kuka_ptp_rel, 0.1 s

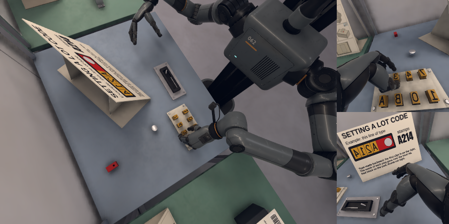R joints -19 37 56 118 -95 91 -148, 374 -411 118, 22 70 -68, 88 -44 -16, 96, tips 17 -13 122, 29 106 123, 6 107 125, -18 107 121. L joints 67 62 -60 112 -118 62 -103, 532 18 42, -4 -37 -93, -100 -2 5, 17, tips 17 -23 124, 26 -70 125, 6 -44 75, -13 -40 67. Torso joints 552. Base. Camera 713 -14 715, -27 -13 -95, -72 69 11

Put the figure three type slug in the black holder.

L: PTP_REL {A1 0.01, A2 -0.03, A3 -0.02, A4 -0.06, A5 0.02, A6 -0.02, A7 -0.03}
L: GRIP(17.1)
